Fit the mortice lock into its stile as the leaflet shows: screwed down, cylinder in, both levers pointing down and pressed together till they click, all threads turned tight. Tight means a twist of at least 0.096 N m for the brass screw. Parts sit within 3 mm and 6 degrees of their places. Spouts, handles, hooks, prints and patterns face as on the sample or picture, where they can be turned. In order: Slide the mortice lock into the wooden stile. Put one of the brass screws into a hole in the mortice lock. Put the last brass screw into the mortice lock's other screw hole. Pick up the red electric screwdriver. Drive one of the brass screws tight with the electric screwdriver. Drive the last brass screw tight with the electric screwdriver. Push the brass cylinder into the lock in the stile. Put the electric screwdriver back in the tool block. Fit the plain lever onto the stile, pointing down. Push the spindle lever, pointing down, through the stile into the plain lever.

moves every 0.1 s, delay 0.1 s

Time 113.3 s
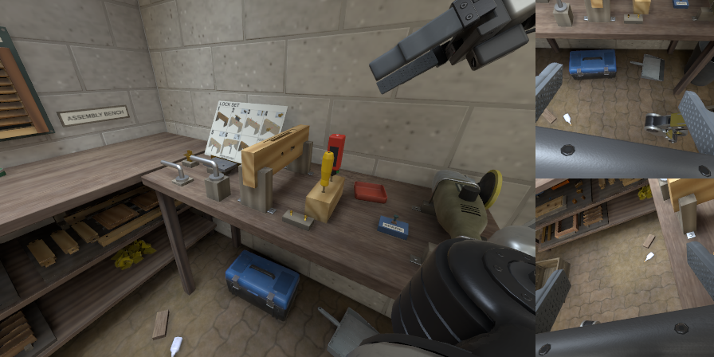C527 R539502328425557534551518584110e607536298 L437488265546559566575514435110e390516195 E454527

hold
R500498500 L500498500
R500494500e500494500 L500494500e500494500
R500487500e500487499 L500487500e500487500
R500481500e500481500 L500481500e500481500
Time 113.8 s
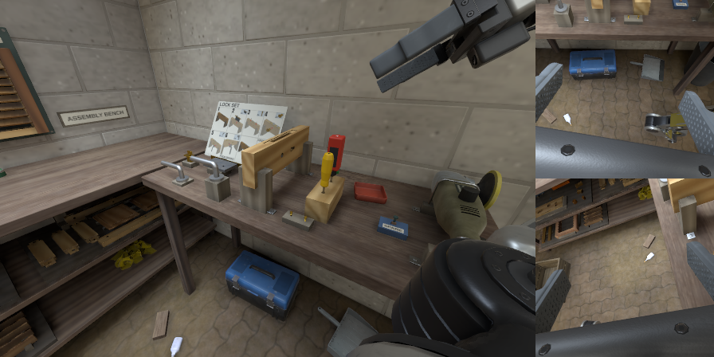C527 R539501328425557534551518584110e607536298 L437487265547559566575514435110e390515195 E454527

R500476500e499477502 L500477500e501477501
R500475500e498476504 L500475500e501476502
R500476500e499477503 L500476500e501477501
R500480500e500480500 L500479500e500480500
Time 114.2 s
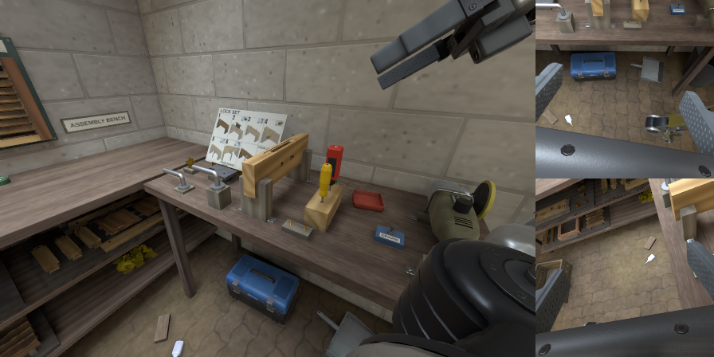C527 R539500328425557534551518584110e607535299 L437486265547559566575514435110e391514196 E454527

R500481500e500481499 L500481500e500481500
R500481500e500481499 L500481500e500481500
R500482500e500482499 L500482500e500482500
R500483500e500483500 L500483500e500482500
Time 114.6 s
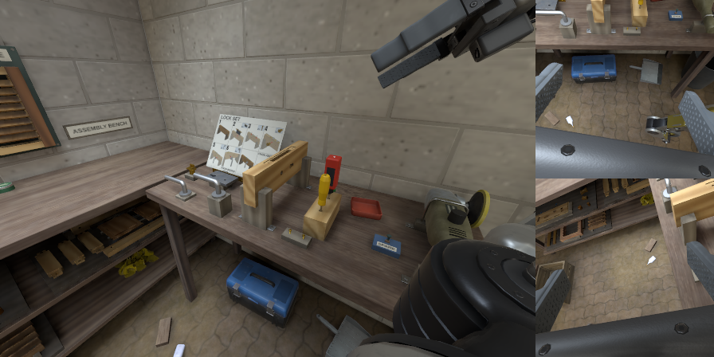C527 R539500328425557534551518584110e607535299 L437486265546559566575514435110e391514196 E454527

R500483500e500483500 L500483500e499482499
R500480500e500480500 L500480500e500480500
R500480500e500480499 L500481500e500481500
R500482500e500482499 L500482500e500482500
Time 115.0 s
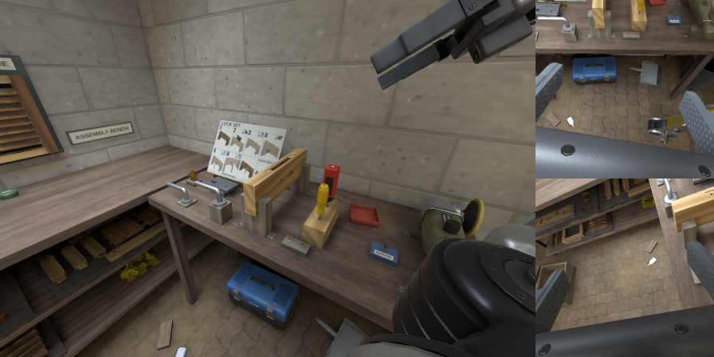C527 R539500328425557534551518584110e607536299 L437486265546559566575514435110e391515196 E454527

R500482500e500482500 L500482500e500482500
R500482500e500482500 L500482500e500482500
R500482500e500482500 L500482500e500482500
R500484500e501483499 L500483500e499483499
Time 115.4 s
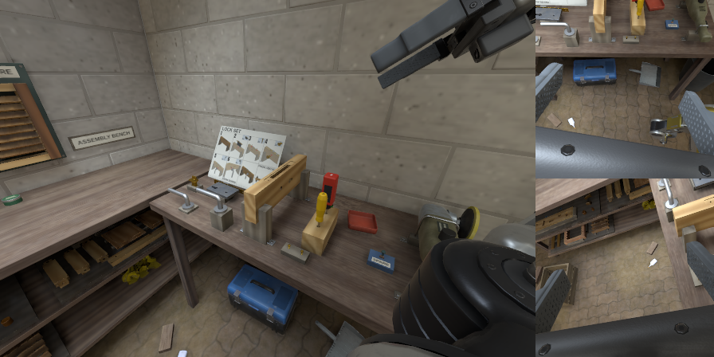C527 R539500328425557534551518584110e607535299 L437486265546559566575514435110e391514196 E454527

R500488500e502486495 L500488500e498486497
R500494500 L500494500
hold
hold
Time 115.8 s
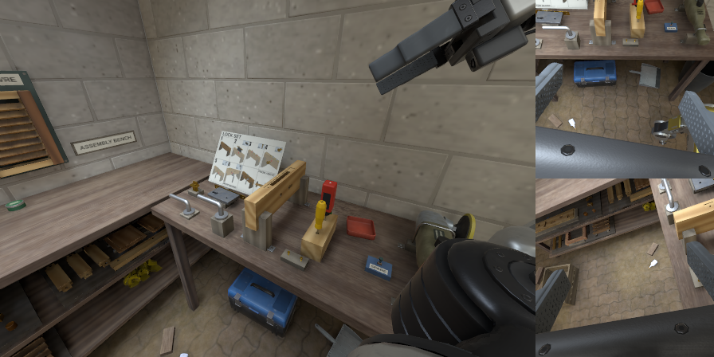C527 R539502328425557534551518584110e607536298 L437488265546559566575514435110e390516195 E454527

hold
hold
hold
B504500508
B510500521
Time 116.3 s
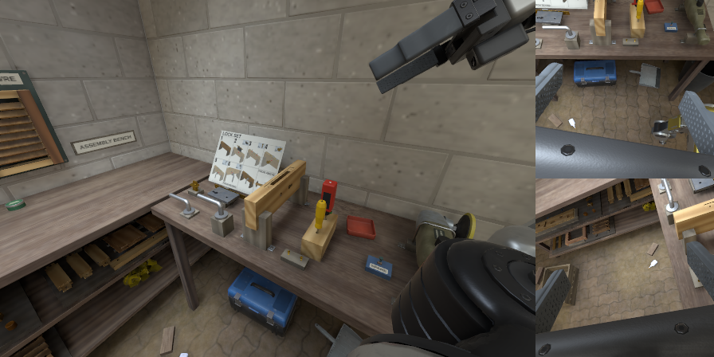C527 R539501328425557534551518584110e607536298 L437488265546559566575514435110e390515195 E454527

B515500530
B514500526
B508500513
B508500502
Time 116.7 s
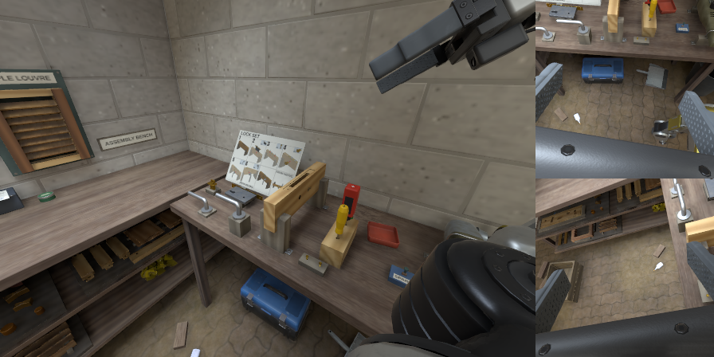C527 R539502328425557534551518584110e608536297 L437488265547559566575514435110e391515195 E454527

B516500498
B529500499
B541500500
B550500500
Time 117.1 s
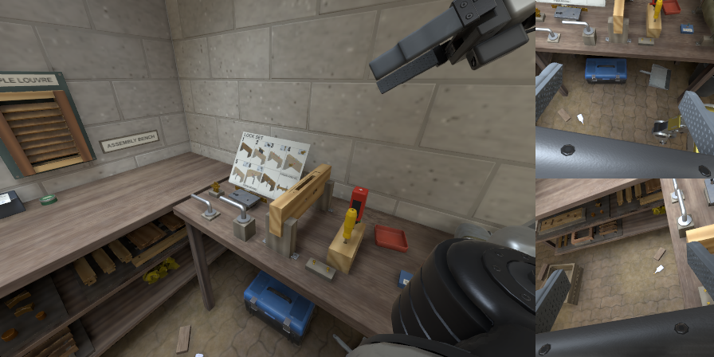C527 R539501328425557534551518584110e607536298 L437488265546559566575514435110e390515195 E454527

B557500500
B562500500
B566500500
B567501500
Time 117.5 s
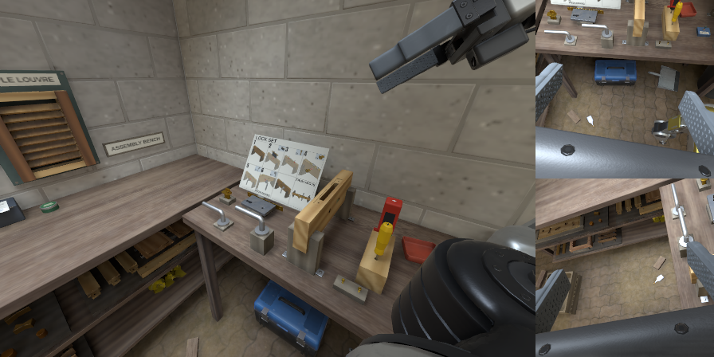C527 R539501328425557534551518584110e610536295 L437488265546559566575514435110e393515193 E454527

B566501501
B563500501
B559499500
B553500500
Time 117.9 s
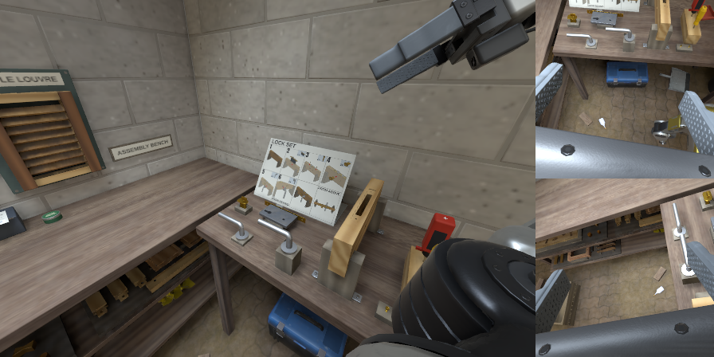C527 R539501328425557534551518584110e610536295 L437488265547559566575514435110e393515193 E454527

B545500500
B535500500
B524500500
B513500500
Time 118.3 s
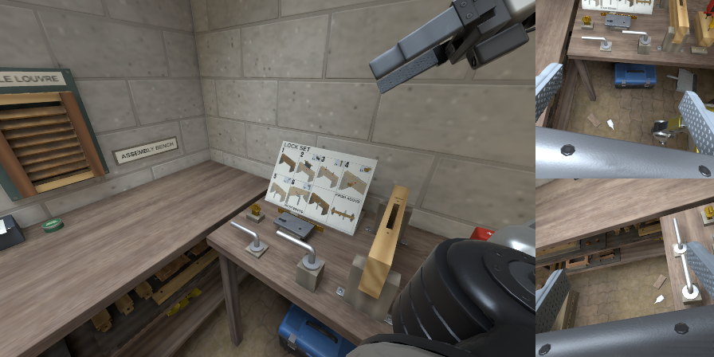C527 R539501328425557534551518584110e609536297 L437488265547559566575514435110e392515194 E454527

B504500498
B501500493
B502500486
B505500479
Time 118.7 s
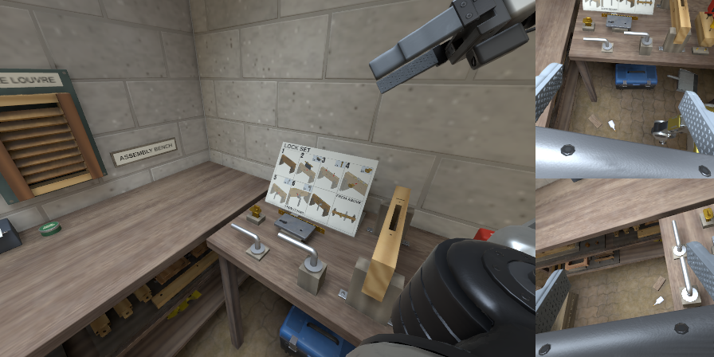C527 R539501328425557534551518584110e607536299 L437488265547559566575514435110e390515195 E454527

R500500501 B507500471
B508500464
B510500457
L501500501 B511499451
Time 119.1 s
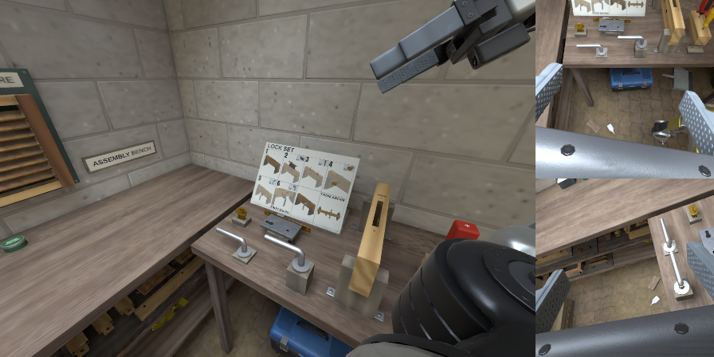C527 R539501328425557534551518584110e607536299 L437488265546559566575514435110e391515193 E454527

B512499445
B513499439
R501500500 B515499434
B516499429
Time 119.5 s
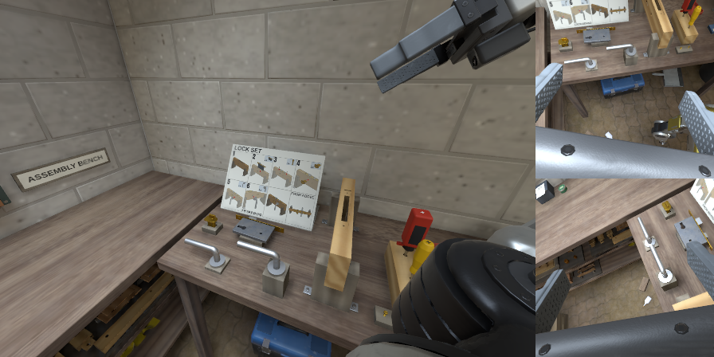C527 R539501328425557534551518584110e606536300 L437488265547559566575514435110e391515192 E454527

R500500500 B516499426
B517499422
B518499420
B518499417
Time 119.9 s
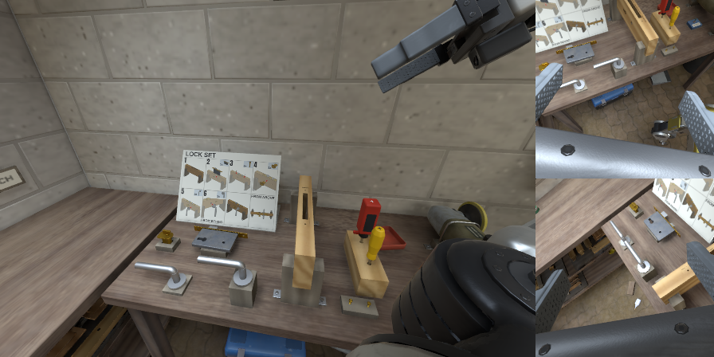C527 R539501328425557534551518584110e607536298 L437488265547559566575514435110e390515195 E454527

B518498416
L501500500 B518498415
B519499415
B519499415
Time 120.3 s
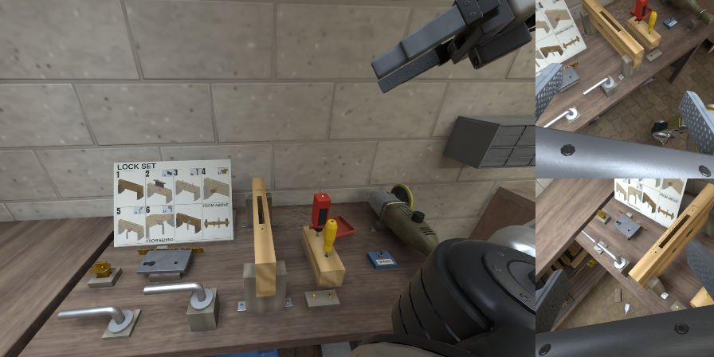C527 R539501328425557534551518584110e607536298 L438488265547559566575514435110e390515195 E454527

R500500500 B518499417
B517498419
B517498421
B517499424
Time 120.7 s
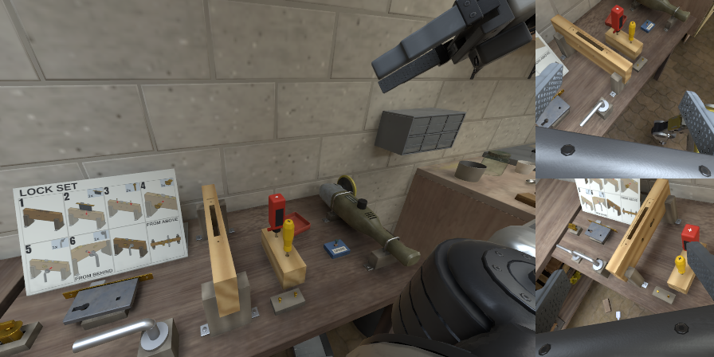C527 R539501328425557534551518584110e606536300 L438488265547559566575514435110e392515191 E454527

B516499428
B515499433
R500500500 B514499438
B512500443
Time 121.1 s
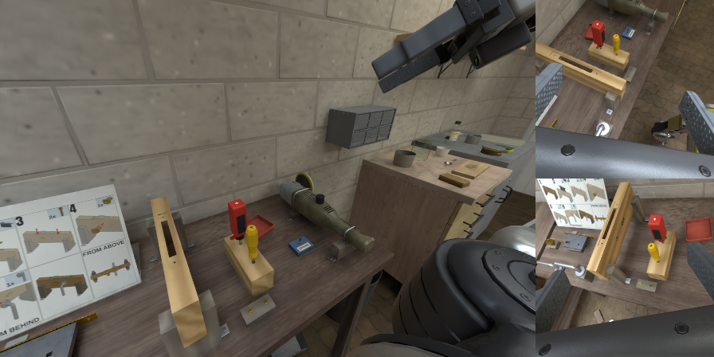C527 R539501328425557534551518584110e607536298 L438488265547559566575514435110e390515195 E454527

B511500449
B510500455
B508499462
B507499468
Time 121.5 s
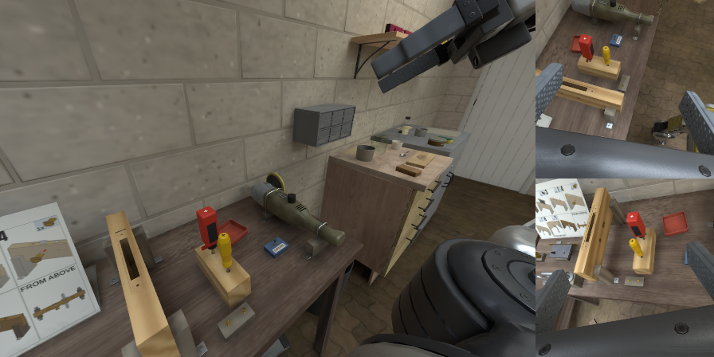C527 R539501328425557534551518584110e607536299 L438488265547559566575514435110e391515193 E454527

R500500500 L500500499 B505500476
R499500500 B504500483
L499500498 B502500491
R499500500
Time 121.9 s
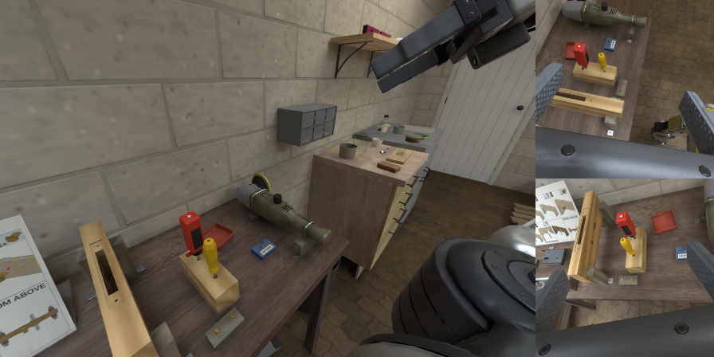C527 R539501328425557534551518584110e608536298 L437488265547559566575514435110e390515195 E454527

hold
hold
hold
hold
E506502
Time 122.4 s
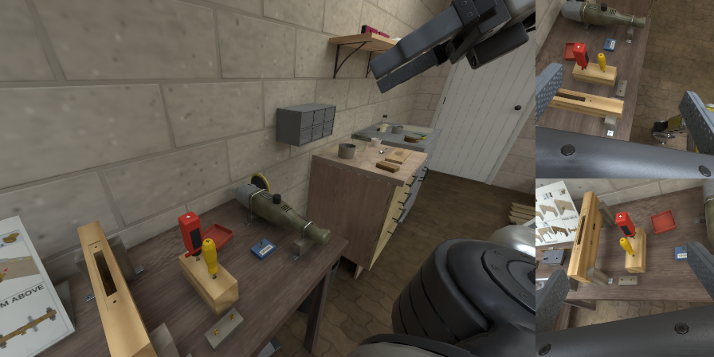C527 R539501328425557534551518584110e607536298 L437488265546559566575514435110e390515195 E454527

E528510
E560521
E594534
E619543
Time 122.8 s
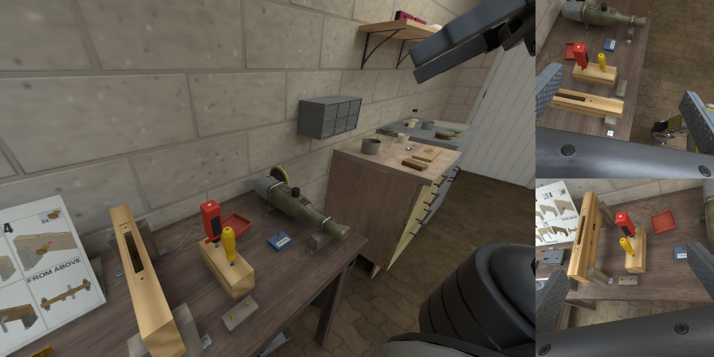C531 R558500319433557548567518572110e619534276 L446486277559559556560514421110e386514218 E465531

E630546
E623544
E600535
E565523
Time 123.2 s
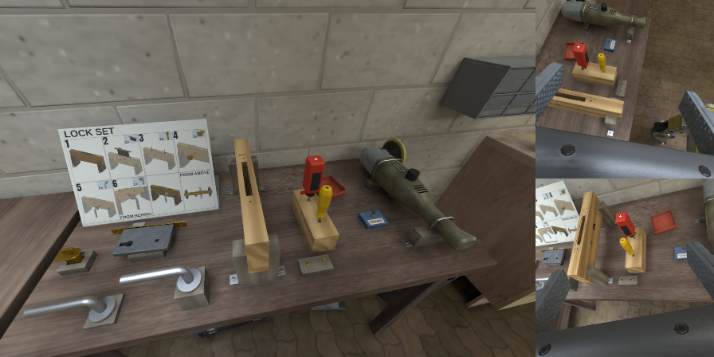C540 R593496285462557573592518534110e628531219 L474483299578559523518514403110e394510273 E492541

hold
hold
hold
hold
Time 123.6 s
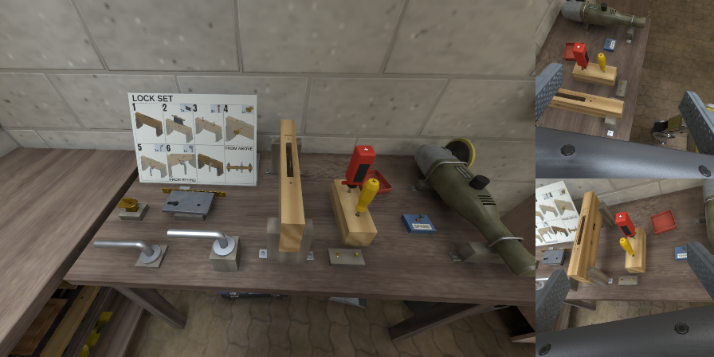C544 R601495269475557578597518518110e624530198 L486481303580559510501514401110e403509291 E502544

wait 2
R500503504499500500496 L500503503499498500500
R500506510499500499486 L499507506498494500500
R500511519498501499500 L498514512496490499500
R501516526497501499489 L497519516495486499500
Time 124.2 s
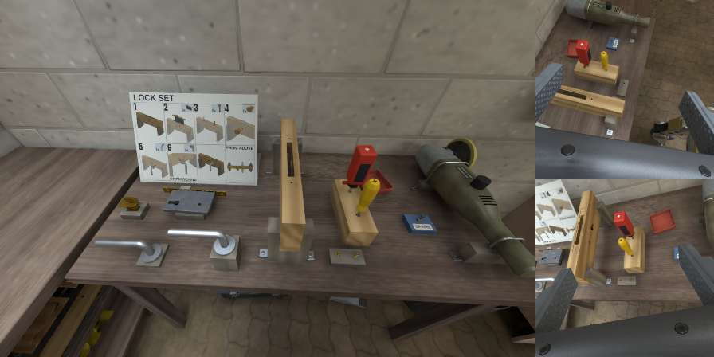C544 R601498274476558578597518517096e625529199 L486484306580559514510511401110e401511290 E502544

R501519530496501499500 L496522520494483499500
R501519531496501498489 L496523521494482499500
R500519531497502498500 L496523520494482499500
R500520532497502499489 L496523520494482499500
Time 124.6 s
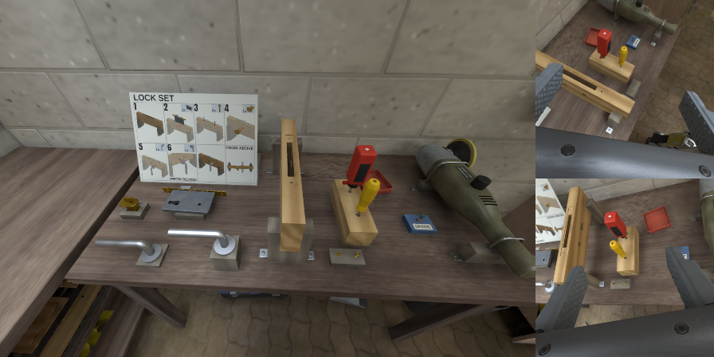C544 R601506287479563575598516514074e626528203 L484494314575560529535502406110e396515287 E502544

R501520532496501499500 L496523520494482499500
R501519532496501498490 L495524520494482499500
R500519531497502498500 L495524520494483499500
R499518530497502498492 L495523519494483499500
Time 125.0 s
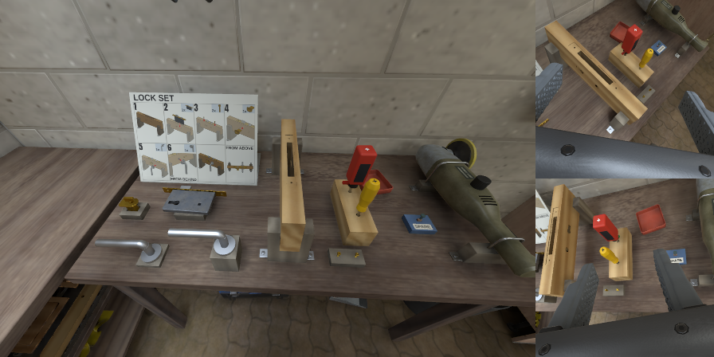C544 R601514301481568571598515512053e629525211 L482504323566562542558493419110e393517285 E502544

R496517529497501498500 L495523519493482499500
R493516529496501499496 L495524519493482499500
R488515528496501499500 L495524520494482499500
R484514526496501498500 L495524519494482499500
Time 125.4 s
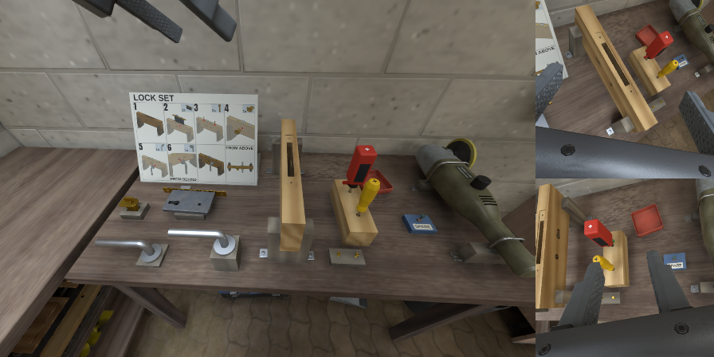C544 R598521313484572567599513509041e631526224 L480515331555565552577485438110e393519285 E502544

R480512524497502498500 L495524519494482499500
R476510523497502498500 L495524518494482499500
R474510523497501498500e494508547 L494524518494482499500
R473510522496501499500e492505545 L494524518494482499500
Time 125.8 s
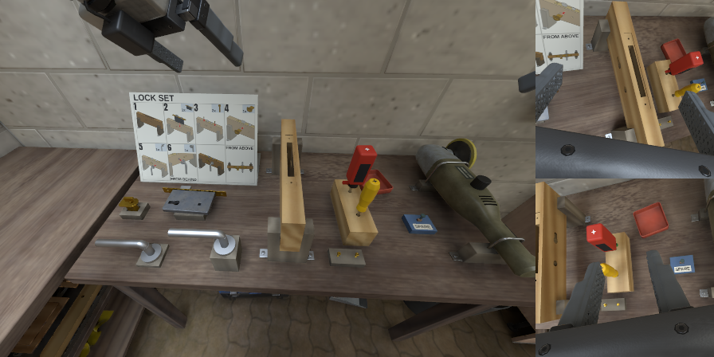C544 R590526322487575564599511507041e631529239 L478524338543569559589480459110e394520287 E502544

R473510522496501499500e489503543 L494524518494482499500e503500504
R472510522496501498500 L495524517493483499500e509502508
R472509522497501498500 L494523517493483499500
R472509522497501499500 L493525515494482499500
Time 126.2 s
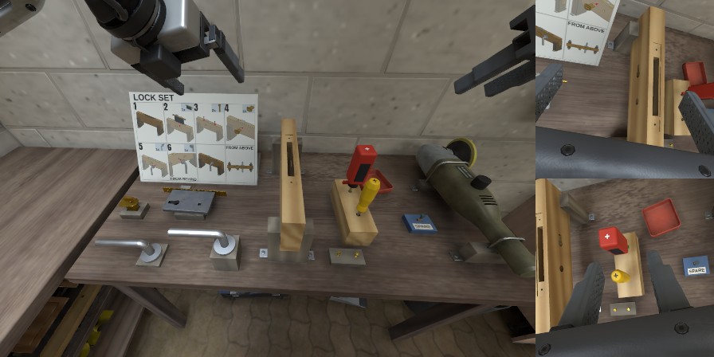C544 R578530332490579560599509505041e627531258 L476534345528574561596475486110e397520290 E502544

R473509521496502499500 L492525513494482500500
R472508519496502498500 L491525510494482500500
R470507519497501498500 L489526508494482499500
R469506517497501499500 L488527505494482499500
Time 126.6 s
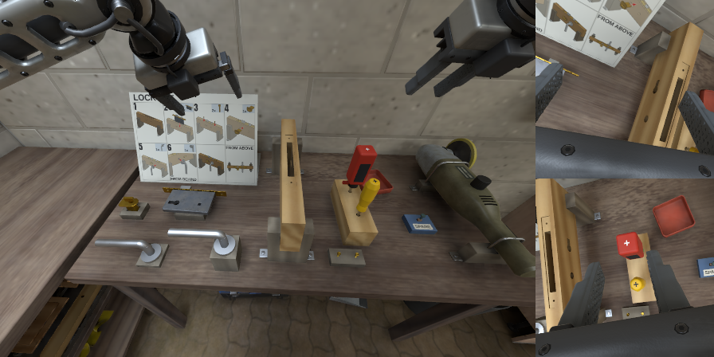C544 R566534340493583555600507502041e618531274 L472545351512580559596475514110e401523293 E502544

R468505515496501499500e475492527 L487527503494482499500
R467504514496501498500e478486522 L487527502494483499500
R466503513497501498500e475486522 L486527501494483499500
R466502512497501499500e473486521 L486527500493482499500
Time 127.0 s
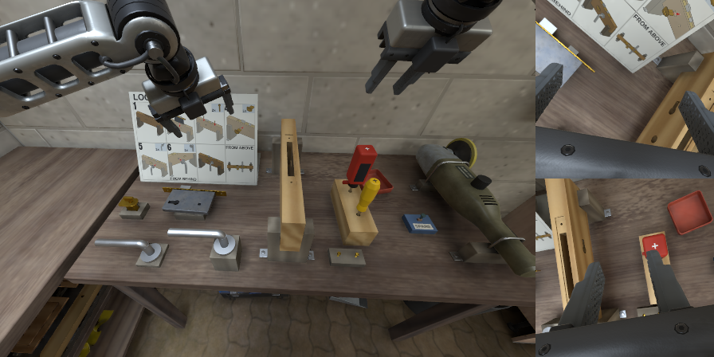C544 R550536348496586550600504500041e605526288 L466558352497585552587476544110e403527295 E502544

R466503512496501499500e472484519 L486527499493482499500
R466502512496501499500e470485518 L486527500494482499500
R466502512497501499500 L486527500494482499500
R466502512497501499500 L487528499494483499500
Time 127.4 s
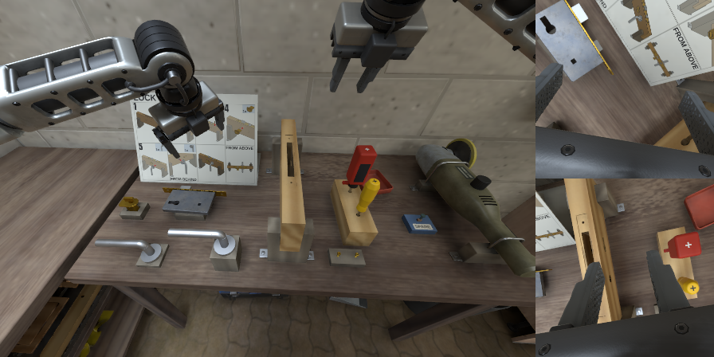C544 R536537353499589545600503498041e592520296 L460570352486590541571480568110e404531296 E502544

R467502511497501498500 L487527499494483499500
R469502510497501498500 L487527499494482499500
R476501508498501499500 L487527499493482499500
R485501505 L487527499494482499500
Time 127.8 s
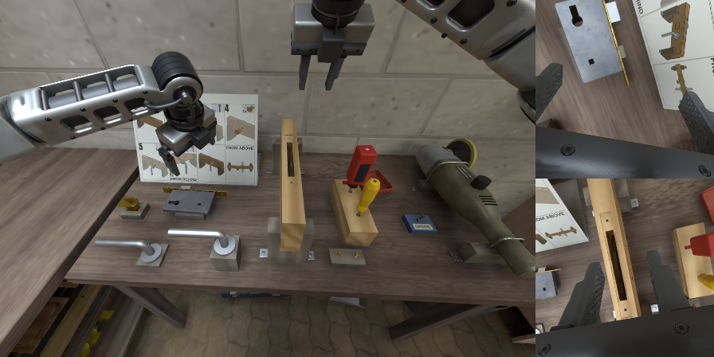C544 R523538357502591541600500496041e579518301 L454581352478594528550486585110e406536297 E502544

R494501502 L488527499494483499500
R499500501500500500500 L488527499494483499500
L488528499494483499500
R500500500 L488530499495484499500
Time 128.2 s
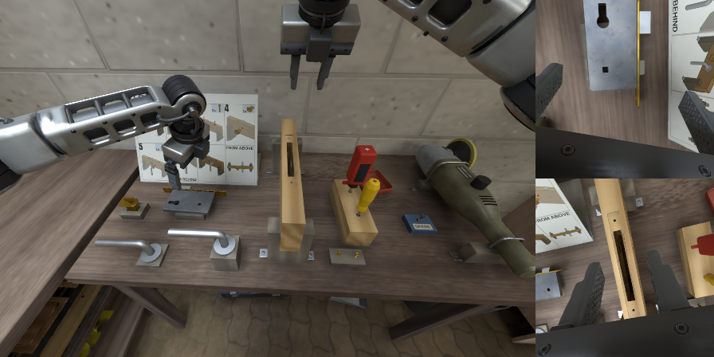C544 R521538358502591541600500496041e577517302 L450592351475596515529493595110e407540298 E502544

L490531499495487499500
L492530499496490499500
L494523500498493499500
L496515500499495500500
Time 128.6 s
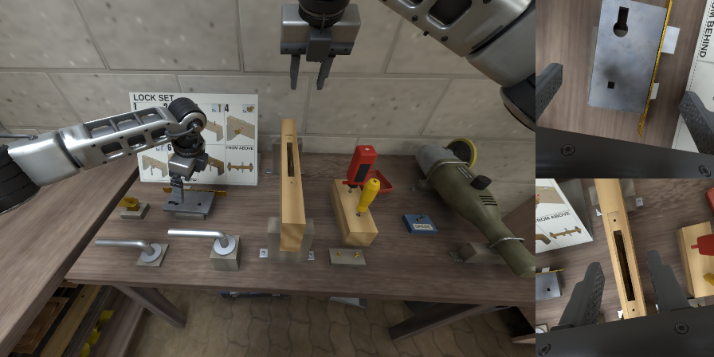C544 R521538358502591541600500496041e577517302 L445606351474597503510499599110e409547297 E502544

L498506500
hold
L499500500500500500500
hold
L500502500
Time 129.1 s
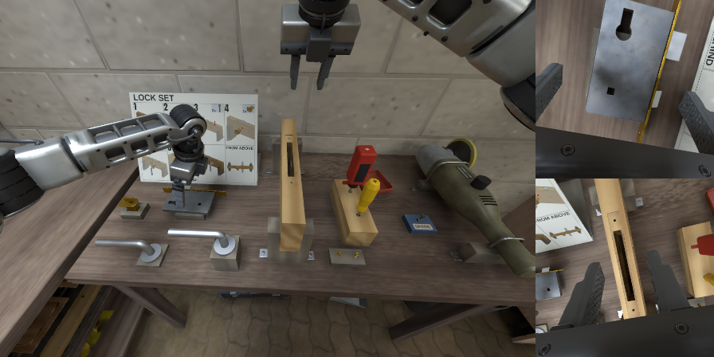C544 R521538358502591541600500496041e577517302 L445607351474597502508500600110e409548297 E502544

L500508501
L499516503
L496522503
L495525502500501500500
